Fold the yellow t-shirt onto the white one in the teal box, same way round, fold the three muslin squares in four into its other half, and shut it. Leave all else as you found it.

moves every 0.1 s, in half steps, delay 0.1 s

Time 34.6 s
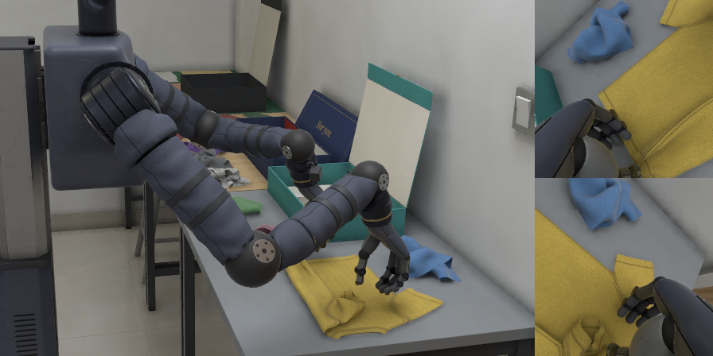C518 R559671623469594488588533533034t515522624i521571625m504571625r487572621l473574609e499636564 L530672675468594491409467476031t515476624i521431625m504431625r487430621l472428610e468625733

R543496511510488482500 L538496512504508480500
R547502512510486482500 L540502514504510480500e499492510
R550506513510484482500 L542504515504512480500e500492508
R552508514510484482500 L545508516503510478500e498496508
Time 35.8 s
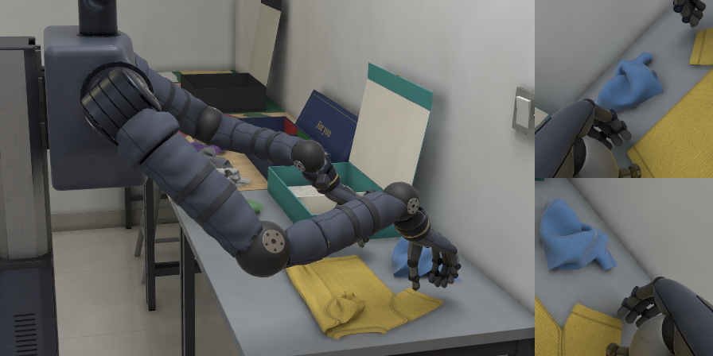C518 R585676630500600500582500557034t515522624i521571625m504571625r487572621l473574609e502634568 L553676682500600500400500492031t515476624i521431625m504431625r487430621l472428610e468624734

hold
R486494498500504500500t500505500i500497500m500495500r500496500l500496500
R469486493500510500500i500496500r500495500l500495500
R450480487500518500500t500505500i500496500m500495500r500495500l500495500
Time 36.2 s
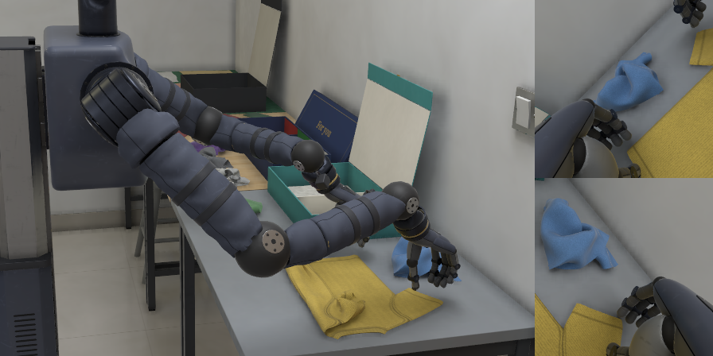C518 R583675629500600500583500555029t515525624i521570625m504568626r487569621l473571609e500636566 L553676682500600500400500492031t515476624i521431625m504431625r487430621l472428610e468625734

R438480485500522500500t500504500i500496500m500496500r500495500l500496500
R433484486500522500500i500496500r500497500l500497500
R433488488500522500500t500503499i500499500e463520470
R433492488500524500500t501511497i500495499m500496499
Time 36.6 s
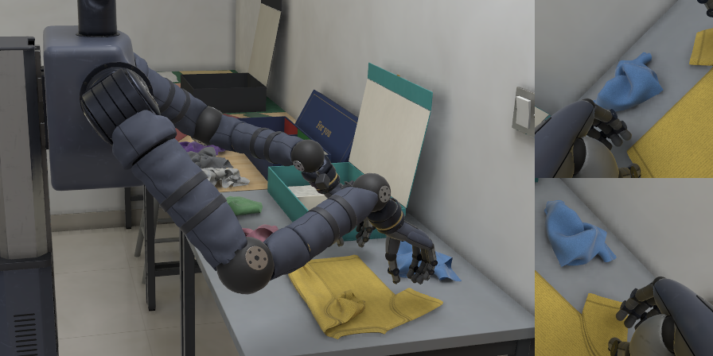C518 R570671626501600500591500542020t515529624i521565625m504564626r487564621l472566609e492641559 L553676682500600500400500492031t515476624i521431625m504431625r487430621l472428610e468624734

R433496486499524502500t500503500i500499500m500499500
R431500485499524502500t500507498i500496499m500498499
R431504487500524500500t499494502i500501501m500502501
R429514487500526500500m500502500
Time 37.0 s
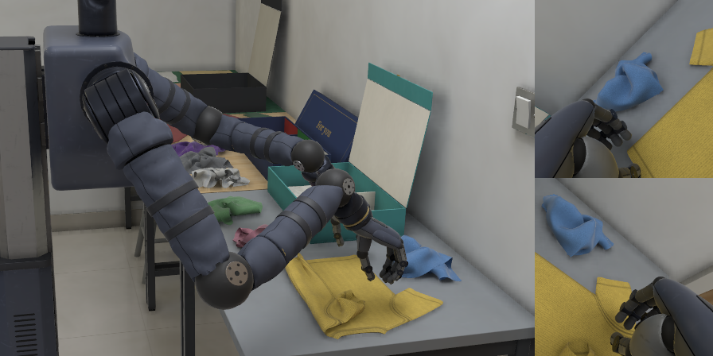C518 R556670623501600500597499525010t516537623i521562624m504561625r487564621l472566609e483646555 L553676682500600500400500492031t515476624i521431625m504431625r487430621l472428610e468624734

R431522487499526502500
R443532489499522502500t500498500
R456538493499518502500
R474542496
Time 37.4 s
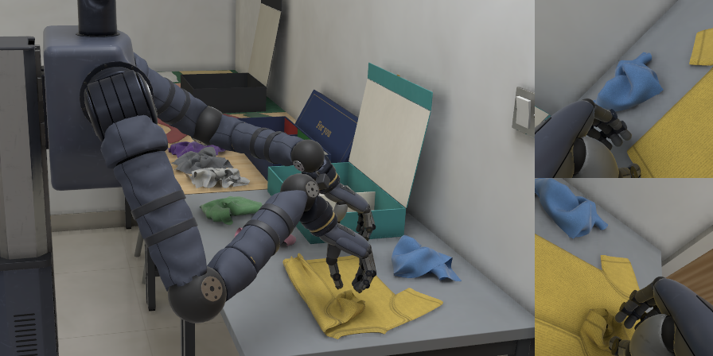C518 R543676621501600500600499508018t515530624i521563626m504563625r487564621l472566609e473651554 L553676682500600500400500492031t515476624i521431625m504431625r487430621l472428610e468624734

R488538498
R496524499
hold
hold
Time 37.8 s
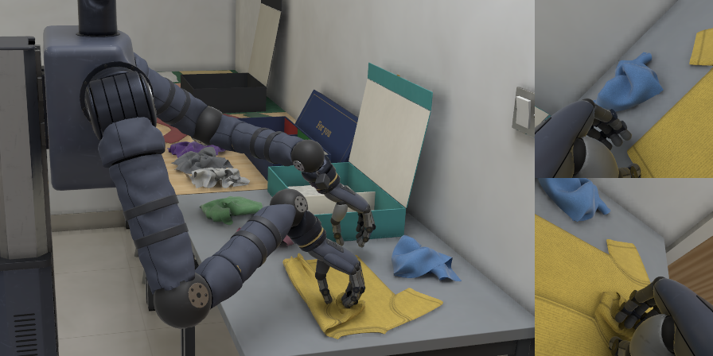C518 R540682620500600500600500505018t515530624i521563626m504563625r487564621l472566609e470651554 L553676682500600500400500492031t515476624i521431625m504431625r487430621l472428610e468624734

hold
hold
R500500500
R500502500
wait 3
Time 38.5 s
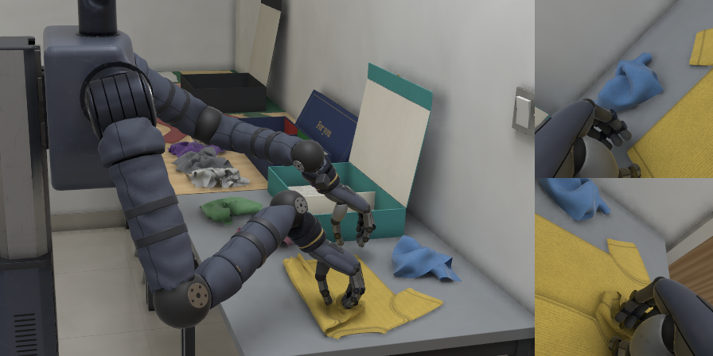C518 R540682620500600500600500505018t515530624i521563626m504563625r487564621l472566609e470651554 L553676682500600500400500492031t515476624i521431625m504431625r487430621l472428610e468624734

R500502500t500497500i500503500m500503500r500503500l500502500
R504502501
R506502502t500495500i500504500m500505500r500504500l500505500
R506500500t500497500m500503500r500503500
R506500500t500495500i500505500m500504500r500504500l500505500
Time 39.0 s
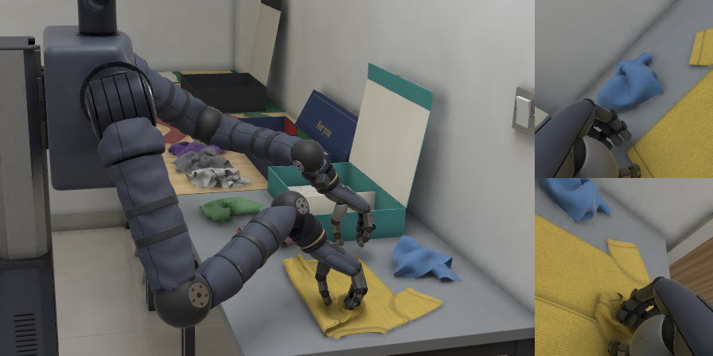C518 R541683621500600500600500505027t515526624i521567626m504568625r487568621l472571609e470651555 L553676682500600500400500492031t515476624i521431625m504431625r487430621l472428610e468624734

R506500500t500497500
R506502500t500495500i500505500m500505500r500505500l500505500
R504504499l500503500
R504504499t500495500i500504500m500505500r500505500l500505500
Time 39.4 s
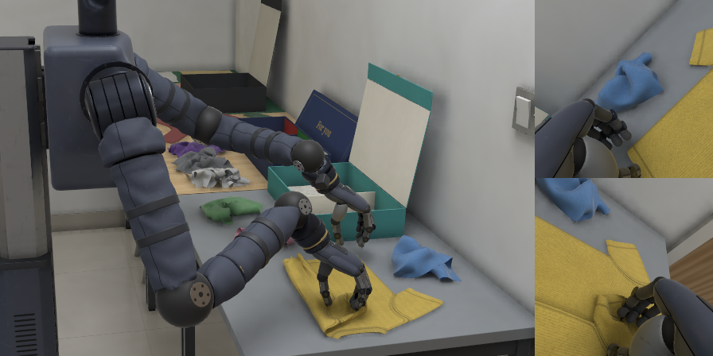C518 R542683621500600500600500505037t515521624i521573626m504573625r487574622l472576609e471651555 L553676682500600500400500492031t515476624i521431625m504431625r487430621l472428610e468624734

R506502502l500503500
R506502502t500495500i500505500m500505500r500505500l500505500
R506504500r500503500l500503500
R506504500t500495500i500505500m500505500r500505500l500505500
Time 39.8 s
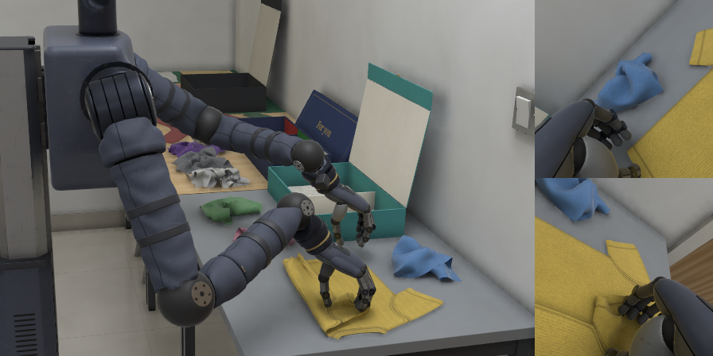C518 R544684621500600500600500505047t515516624i521578626m504578625r487579621l472581609e471651555 L553676682500600500400500492031t515476624i521431625m504431625r487430621l472428610e468624734

R506502500l500503500
R506504502t500495500i500505500m500506500r500505500l500504500
R506504502m500505501
R506504500t501495500i500505500m500508501r500505500l500504500
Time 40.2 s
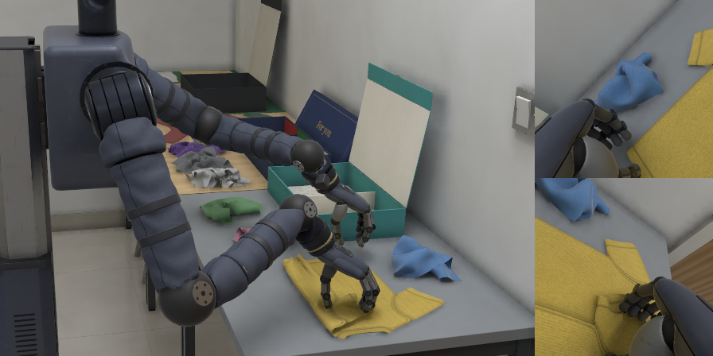C518 R545684621500600500600500505056t514511624i521583626m504582625r487584622l472586609e472651556 L553676682500600500400500492031t515476624i521431625m504431625r487430621l472428610e468624734

R506504500t501495500i500505499
R506504500t501492500i500507499m500510500r500505500l501502500
R506504500m500509500l501503499
R506504500t500491500i500505500m500511500r500504500l500505498
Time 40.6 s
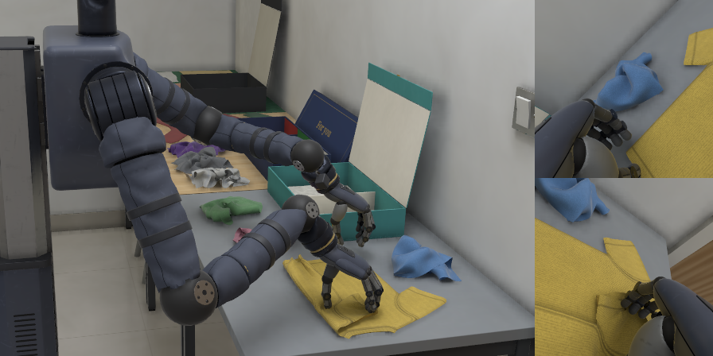C518 R546685621500600500600500505070t515505624i521590625m504589625r487589622l473590609e473651556 L553676682500600500400500492031t515476624i521431625m504431625r487430621l472428610e468624734

R506504500i500502501m500509500
R506504500t500492500i500503501m500511500r500505500l500505498
R506504500t500493499
R504504499t500491499i500505500m500510500r500505500l500505498
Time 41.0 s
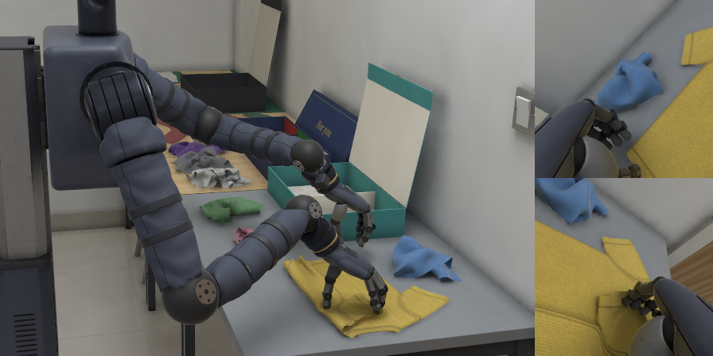C518 R548685621500600500600500505082t515498625i521594626m504597625r487594622l473595607e473651557 L553676682500600500400500492031t515476624i521431625m504431625r487430621l472428610e468624734

R504504499i500505500
R504504499t501495499i500504499
Rt501505501i500498500m500499500r500496500l500497501
Rt501518502i500492501m500494500
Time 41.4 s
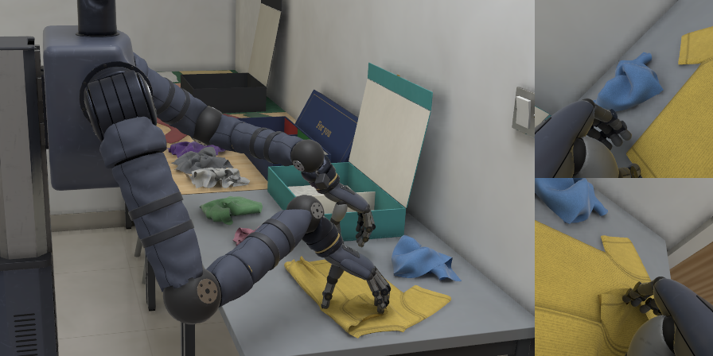C518 R548685621500600500600500505091t515493624i521598625m504601625r487596622l473596607e474651557 L553676682500600500400500492031t515476624i521431625m504431625r487430621l472428610e468624734

Rt501529502i500486502m500491501
Rt501526500i500487501m500491500r500498500
Rt500513499i500493500r500497500l500498501
Rt500503499i500496499m500495500r500494500l500495502
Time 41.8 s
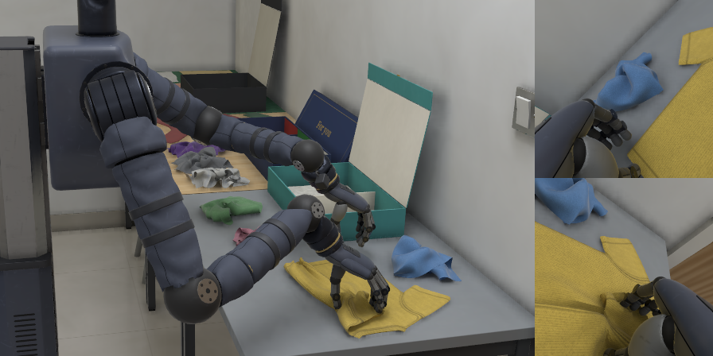C518 R549684621500600500600500505053t516520625i521585627m504591625r487592622l473593607e474651557 L553676682500600500400500492031t515476624i521431625m504431625r487430621l472428610e468624734

R500504500t500503498i500492498m500489500r500487500l500487502
Rt500500499i500494499m500491500r500488500l500488501
Ri500495499m500492500r500490500l500490500
Ri500497500m500495500r500493500l500494500
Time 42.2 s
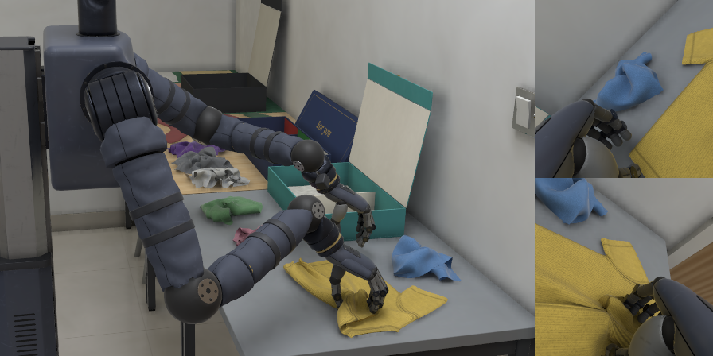C518 R549685621500600500600500505045t516520624i521578625m504582625r487578622l473579609e474651557 L553676682500600500400500492031t515476624i521431625m504431625r487430621l472428610e468624734

Rt499498500
Rt499499500m500497500r500497500l500497500
Ri500499500m500497500r500497500
hold
Rl500499500
R498504499
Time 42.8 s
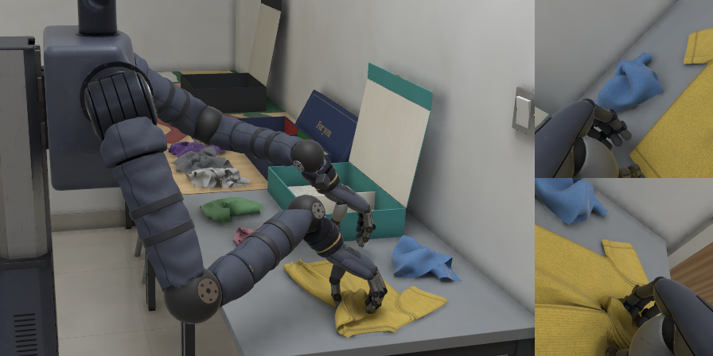C518 R549685621500600500600499505043t515519624i521576625m504578625r487571622l472573609e474651557 L553676682500600500400500492031t515476624i521431625m504431625r487430621l472428610e468624734

Rm500498500r500499500l500499500
R498506499t500499500
R496506501
R492504500
R486504498
R484506497
R484506497
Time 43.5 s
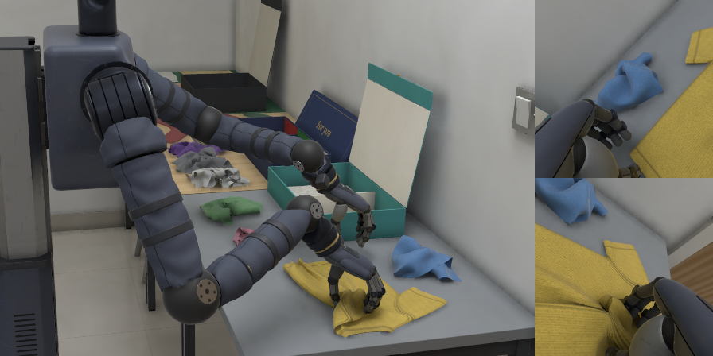C518 R547685621501600500600499505043t515519624i521575625m504578625r487571622l472573609e473651556 L553676682500600500400500492031t515476624i521431625m504431625r487430621l472428610e468624734

R484504497
R484504497
R486506498
R486506498
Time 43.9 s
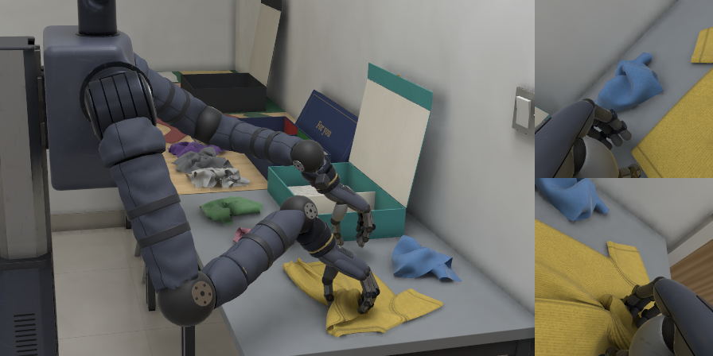C518 R545685620501600500600499505043t515518624i521575625m504577625r487571622l472573609e471651555 L553676682500600500400500492031t515476624i521431625m504431625r487430621l472428610e468624734

R484506497
R484506497
R484506497
R484506497
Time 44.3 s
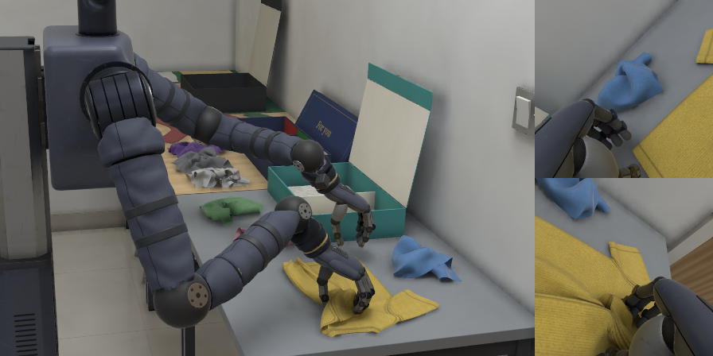C518 R542685620501600500600499505043t515518624i521576625m504577625r487571622l472573609e469652554 L553676682500600500400500492031t515476624i521431625m504431625r487430621l472428610e468624734

R484506497
R484506497
R484506497
R484506497
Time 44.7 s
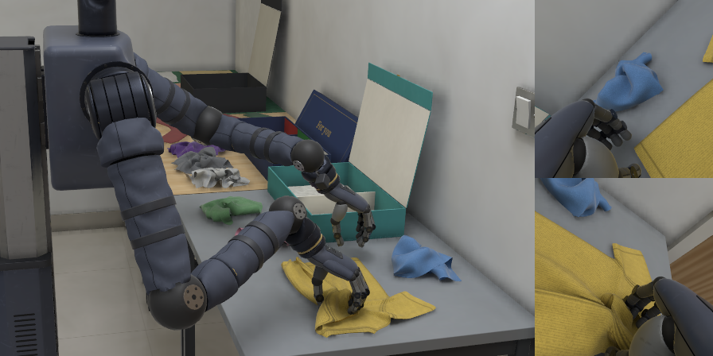C518 R539685620501600500600499505043t515518624i521576625m504577625r487571622l472573609e467652553 L553676682500600500400500492031t515476624i521431625m504431625r487430621l472428610e468624734

R484506497
R484506497
hold
hold
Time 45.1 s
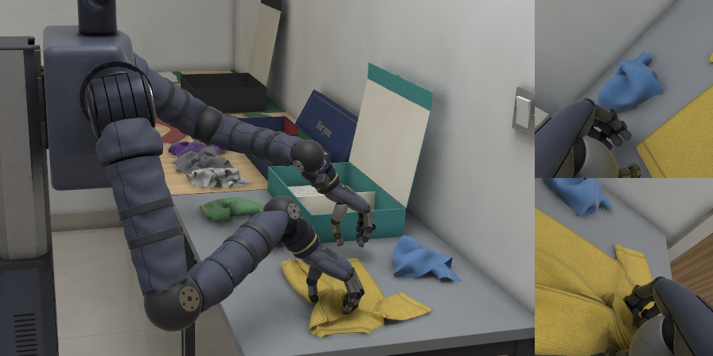C518 R537685619501600500600499505043t515518624i521576625m504577625r487571622l472573609e466652553 L553676682500600500400500492031t515476624i521431625m504431625r487430621l472428610e468624734

hold
hold
hold
R496488499
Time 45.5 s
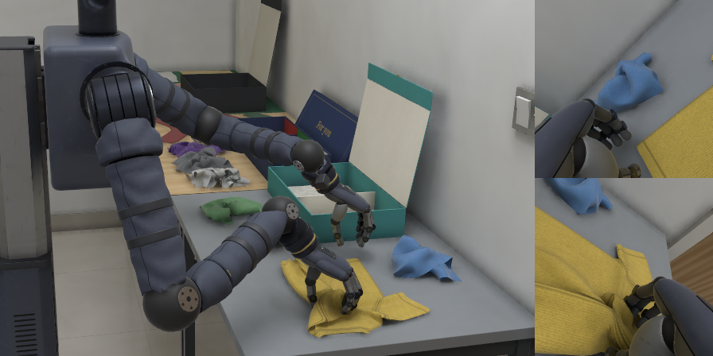C518 R537685619501600500600499505043t515518624i521576625m504577625r487571622l472573609e466652553 L553676682500600500400500492031t515476624i521431625m504431625r487430621l472428610e468624734

R498470499499498502500
R502452499499496502500
R504446499499494502500l500499500
R513452500499492502500
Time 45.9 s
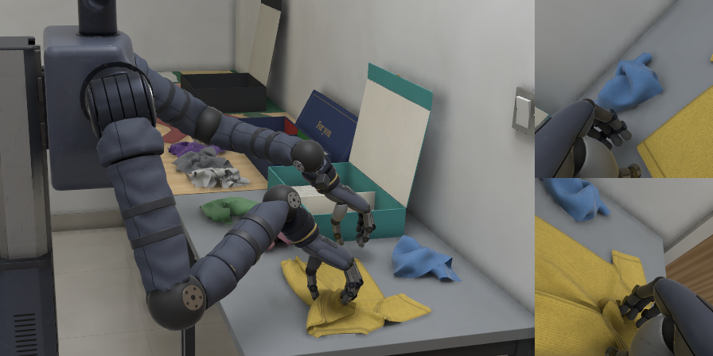C518 R537676619500600500600500508042t515518624i521575625m504576625r487571622l472573609e469651553 L553676682500600500400500492031t515476624i521431625m504431625r487430621l472428610e468624734

R525462501499488502500t500496500i500504500m500503500r500509500l500509500
R546470501500486500500t500487500i500512500m500511500r500514500l500518499
R563478500500484500500t500480500i500520500m500519500r500522500l500519497
R573484499500484500500t500483500i500516500m500516500r500518500l501513497
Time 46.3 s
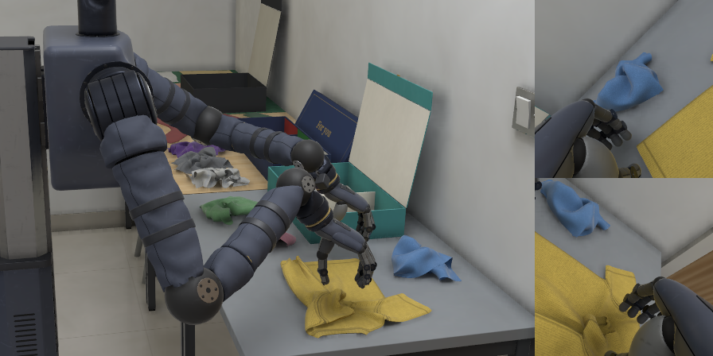C518 R546670619499600499598501518067t515506624i521588626m504588625r487586622l472590609e477648553 L553676682500600500400500492031t515476624i521431625m504431625r487430621l472428610e468624734

R577488502500486500500
R572492503500486500500
R565498505501486498500l499502499
R563500505501486498500r500501500l499502499
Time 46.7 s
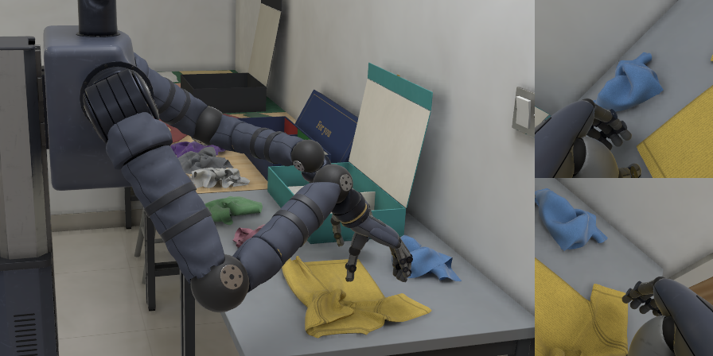C518 R561668620499600499596501528085t515496624i521596625m504596625r487597622l473596607e487643556 L553676682500600500400500492031t515476624i521431625m504431625r487430621l472428610e468624734

R561504504500486500500
R563506505500486500500
R561510506501486498500
R550508507501488498500
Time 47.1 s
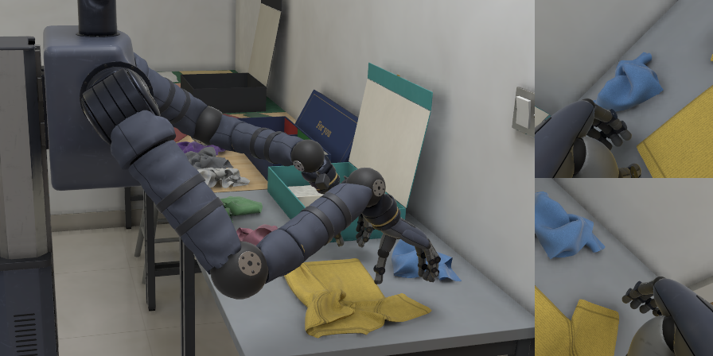C518 R575669621499600499592501538085t515496624i521596625m504596625r487597622l473595607e495639560 L553676682500600500400500492031t515476624i521431625m504431625r487430621l472428610e468624734

R536508505501492498500
R518504501
hold
hold
